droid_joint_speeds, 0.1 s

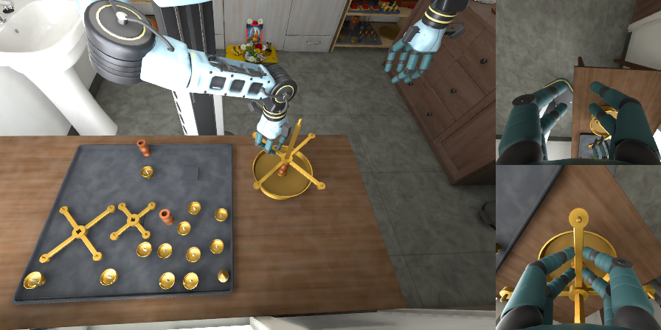R joints 72 12 -106 83 71 -66 -25, 437 8 132, 6 4 -100, -22 97 2, 5, tips 18 -10 130, 19 11 130, -19 11 131, -19 -10 131. L joints 100 64 -109 89 -86 79 -5, 502 380 299, 0 0 -100, 88 -47 0, 32, tips 19 24 131, 19 -24 131, -19 -24 131, -19 24 131. Torso joints 852. Base. Camera 730 -297 686, -42 32 -85, 54 84 5

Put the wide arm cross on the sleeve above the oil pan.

[0.00, 0.00, 0.00, 0.00, 0.00, 0.00, 0.00, 1.00, 0.000, -0.130, 0.080, 0.000, 0.210, 0.160, 0.000, 0.210, 0.190, 0.000, -0.210, 0.170, 0.00, 0.00, 0.00, 0.00, 0.00, 0.00, 0.00, 0.71, 0.000, 0.000, 0.000, 0.000, 0.000, 0.000, 0.000, 0.000, 0.000, 0.000, 0.000, 0.000, 0.000, 0.000, 0.000, 0.00]
